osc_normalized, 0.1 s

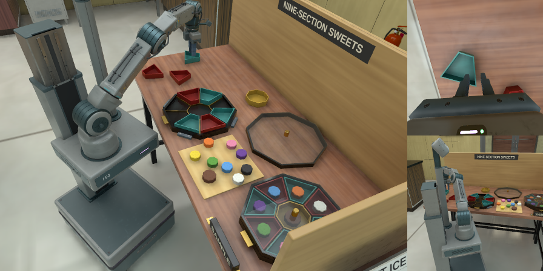R -32 661 63, 0 0 -100, 91 -40 0, 25. Base. Camera 914 -368 790, -46 56 -69, 75 66 3

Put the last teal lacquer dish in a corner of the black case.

[0.000, -0.002, -0.036, 0.000, 0.000, 0.000, 0.54, 0.000, 0.000, 0.000]
